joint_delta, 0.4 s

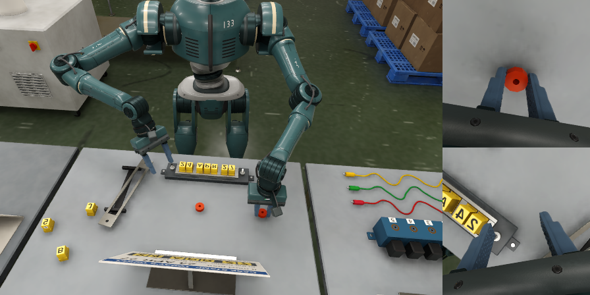R joints 68 56 -84 117 -114 61 20, 454 -165 93, 31 30 -91, 68 -73 -1, 61. L joints 68 18 -76 51 -110 81 26, 595 168 17, 1 -1 -100, -9 -100 1, 27. Torso joints 466. Base. Camera 1100 9 822, -71 3 -71, 2 100 2

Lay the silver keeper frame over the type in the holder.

R502524498502438527677500 L500500500500500500500474 B500500500
